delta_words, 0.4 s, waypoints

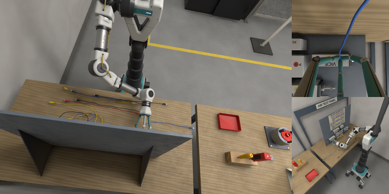R 116 1051 226, -9 24 -97, 85 -48 -20, 2, tips 0 -8 200, 5 4 196, -6 4 196. Base. Camera 1964, 12 89 44, 99 -13 0

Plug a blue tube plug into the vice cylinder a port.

R left 1 up 5 near 4 tipaway 0 open 4t500513496i486487492m517492492 B500500500
